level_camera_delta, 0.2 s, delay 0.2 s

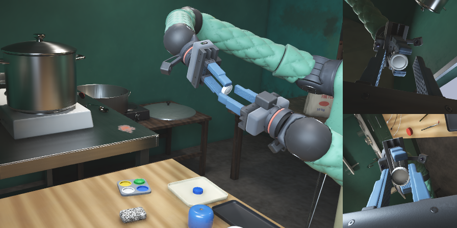R 131 194 884, 50 44 -74, -10 88 46, 27. L 149 207 873, -65 -24 72, -76 24 -61, 44. Camera 507, 1 29 96, 100 -4 0

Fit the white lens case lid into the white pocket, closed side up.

R501500500500500500495 L500499501500500500480
